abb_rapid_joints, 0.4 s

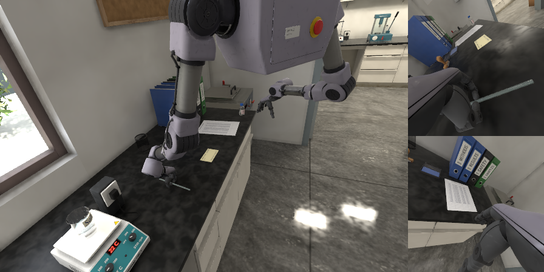R joints -17 23 99 20 -44 5, 387 -400 184, 0 0 -100, 100 0 0, 96, tips 15 -12 123, 26 106 124, 5 106 125, -16 106 122, -40 102 103. L joints 4 11 54 58 -44 -83, 368 287 6, 0 0 -100, -69 73 0, 0, tips 15 -36 108, 21 -53 109, 5 -44 68, -11 -40 59, -27 -38 55. Torso joints 737. Base. Camera -443 495 758, 76 -40 -51, -52 -85 -10
T_ROB_R: MoveAbsJ [-17.0,23.5,99.2,19.5,-44.5,5.2], vmax, fine, tool0;
T_ROB_R: g_MoveTo 96.0;
T_ROB_R: Set_thumb [15.1,-12.2,123.0];
T_ROB_R: Set_index [25.9,105.6,124.4];
T_ROB_R: Set_middle [5.0,106.4,125.3];
T_ROB_R: Set_ring [-16.1,106.3,121.7];
T_ROB_R: Set_little [-39.7,102.1,103.2];
T_ROB_L: MoveAbsJ [3.7,11.4,54.0,57.9,-44.4,-83.2], vmax, fine, tool0;
T_ROB_L: g_MoveTo 0.0;
T_ROB_L: Set_thumb [15.3,-36.0,107.6];
T_ROB_L: Set_index [21.4,-52.6,108.8];
T_ROB_L: Set_middle [5.0,-43.6,67.6];
T_ROB_L: Set_ring [-11.5,-40.2,59.3];
T_ROB_L: Set_little [-27.2,-37.7,54.8];
Set_torso [737.3];
Set_base [0.0,0.0,0.0];

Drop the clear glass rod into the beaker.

T_ROB_R: Set_thumb [15.0,-12.0,123.1];
T_ROB_R: Set_index [25.9,105.4,124.4];
T_ROB_R: Set_middle [5.0,106.3,125.3];
T_ROB_R: Set_ring [-16.1,106.2,121.8];
T_ROB_R: Set_little [-39.7,102.0,103.2];
T_ROB_L: MoveAbsJ [-1.9,12.1,67.6,52.4,-48.5,-73.5], vmax, fine, tool0;
T_ROB_L: g_MoveTo 0.4;
T_ROB_L: Set_thumb [16.4,-41.7,105.4];
T_ROB_L: Set_index [21.3,-47.2,105.5];
T_ROB_L: Set_middle [5.0,-43.6,63.5];
T_ROB_L: Set_ring [-11.4,-41.2,56.9];
T_ROB_L: Set_little [-27.3,-39.2,51.8];
